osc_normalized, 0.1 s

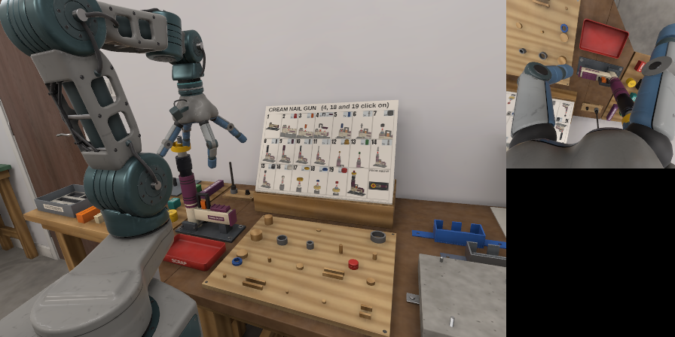R 472 48 251, 7 3 -100, 59 80 7, 146, tips 0 -53 158, 124 0 138, 0 112 145, -124 0 138. Base. Camera -156 -351 446, 88 37 -31, 35 -93 -11

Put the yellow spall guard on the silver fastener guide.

[-0.056, -0.082, -0.117, 0.003, 0.003, 0.039, -0.36, 0.000, 0.024, -0.068, 0.000, 0.000, 0.000, 0.000, 0.030, 0.001, 0.000, 0.000, 0.000, -0.001, 0.000, 0.006]
